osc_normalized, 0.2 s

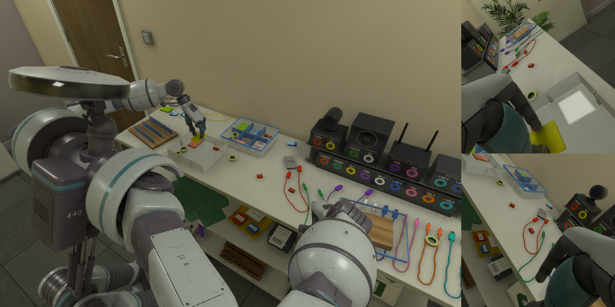R 392 -567 164, 1 -1 -100, 87 50 0, 19, tips 21 31 153, 23 86 155, 9 55 93. L 655 162 101, 1 -1 -100, -3 100 -1, 13, tips 21 -35 153, 23 -81 155, 9 -55 79. Base. Camera -162 -666 943, 60 46 -65, 58 -82 -5

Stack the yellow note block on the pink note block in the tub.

[0.000, 0.000, 0.000, 0.000, 0.000, 0.000, 0.68, 0.000, 0.000, 0.000, 0.000, 0.000, 0.000, 0.000, 0.000, 0.000, 0.060, 0.194, -0.042, -0.003, 0.003, -0.009, 1.00, 0.000, 0.000, 0.000, 0.000, 0.000, 0.000, 0.000, 0.000, 0.000, 0.000, 0.000, 0.000]
